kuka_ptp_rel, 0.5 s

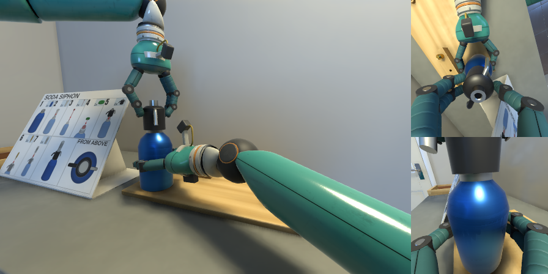R joints 67 0 -41 72 64 -27 57, 512 312 78, 26 95 -17, 96 -27 0, 72, tips 0 -45 145, 12 43 146, -12 45 146. L joints 103 79 -62 96 -79 102 -165, 508 309 201, 0 1 -100, -89 45 1, 46, tips 0 31 145, 12 -32 146, -12 -32 146. Torso joints 424. Base. Head 23 8. Camera 187 36 197, 91 39 -15, 39 -92 0

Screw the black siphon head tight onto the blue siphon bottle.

R: PTP_REL {A1 -0.05, A2 0.02, A3 -0.05, A4 -0.08, A5 0.21, A6 0.08, A7 -0.17}
R: GRIP(57.0)
L: PTP_REL {A1 4.71, A2 -0.15, A3 -2.01, A4 -2.41, A5 2.28, A6 1.95, A7 33.14}
L: GRIP(56.9)
L: SET_thumb({thumb_x 0.0, thumb_y 5.4, thumb_z 0.1})
L: SET_index({index_x 0.0, index_y -4.5, index_z 0.1})
L: SET_middle({middle_x 0.0, middle_y -4.6, middle_z 0.1})
